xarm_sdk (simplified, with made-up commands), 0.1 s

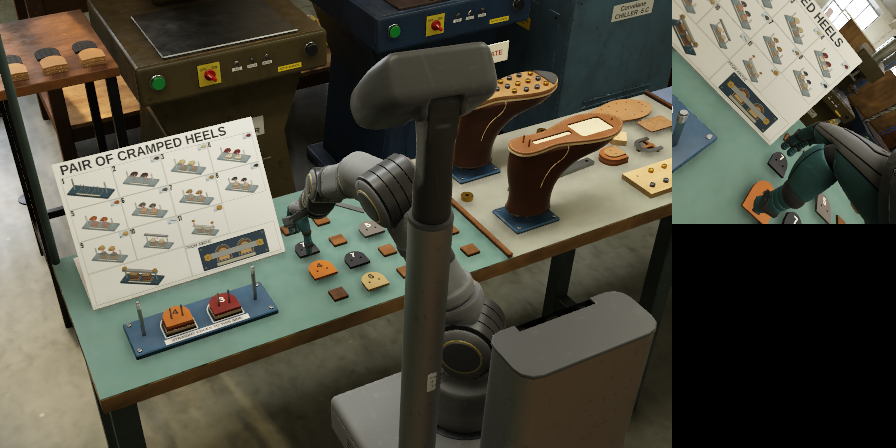R 546 76 108, 0 0 -100, 100 0 0, 65, tips 12 1 105, 17 78 106, 3 78 106. Base. Camera -726 586 1133, 74 -34 -59, -43 -90 -2
arm.set_servo_cartesian([546.3, 75.7, 107.8, -179.8, -0.2, 89.9])
arm.set_gripper_position(686)
arm.move_thumb(12.4, 0.5, 104.7)
arm.move_index(17.2, 78.3, 105.6)
arm.move_middle(3.3, 78.1, 105.8)
base.move(0.0, 0.0, 0.0)

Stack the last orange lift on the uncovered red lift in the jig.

arm.set_servo_cartesian([549.5, 40.0, 68.5, -179.9, -0.2, 89.4])
arm.set_gripper_position(683)
arm.move_thumb(12.3, 0.7, 104.7)
arm.move_index(17.2, 78.1, 105.6)
arm.move_middle(3.3, 77.9, 105.8)
base.move(0.0, -0.1, 0.0)
